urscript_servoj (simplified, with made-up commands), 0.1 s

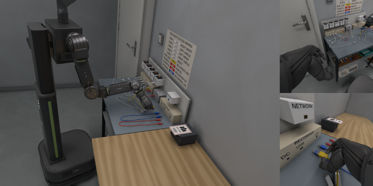R joints 5 9 17 93 -27 -69 95, 491 -461 42, 51 -6 -86, -13 -99 0, 5, tips 18 25 91, 15 49 92, 6 38 53, -9 36 47, -19 35 43. L joints -49 39 44 131 93 -69 -8, 272 317 180, -14 -51 -85, -97 26 0, 15, tips 14 -20 90, 14 -58 91, 6 -37 62, -8 -34 56, -18 -33 50. Torso joints 781. Base. Camera -297 -1385 843, 51 70 -49, 84 -54 10
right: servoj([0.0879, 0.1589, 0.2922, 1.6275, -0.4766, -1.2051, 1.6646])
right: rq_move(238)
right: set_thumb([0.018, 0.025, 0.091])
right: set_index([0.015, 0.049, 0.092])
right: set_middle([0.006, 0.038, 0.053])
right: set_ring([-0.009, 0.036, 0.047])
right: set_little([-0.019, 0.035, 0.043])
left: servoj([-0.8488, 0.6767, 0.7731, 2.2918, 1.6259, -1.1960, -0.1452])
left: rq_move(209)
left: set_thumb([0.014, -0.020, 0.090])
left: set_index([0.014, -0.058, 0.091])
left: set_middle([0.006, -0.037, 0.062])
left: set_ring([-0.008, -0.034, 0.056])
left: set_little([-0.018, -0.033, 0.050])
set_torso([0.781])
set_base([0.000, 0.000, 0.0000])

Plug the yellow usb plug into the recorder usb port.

right: servoj([0.2987, 0.1552, 0.2772, 1.2772, -0.6264, -1.1334, 1.8474])
right: rq_move(255)
right: set_thumb([0.020, 0.048, 0.077])
right: set_index([0.021, 0.028, 0.076])
right: set_ring([-0.009, 0.036, 0.046])
left: servoj([-0.8489, 0.6765, 0.7727, 2.2910, 1.6266, -1.1963, -0.1463])
left: set_thumb([0.015, -0.020, 0.090])
left: set_index([0.014, -0.059, 0.092])
left: set_middle([0.006, -0.037, 0.061])
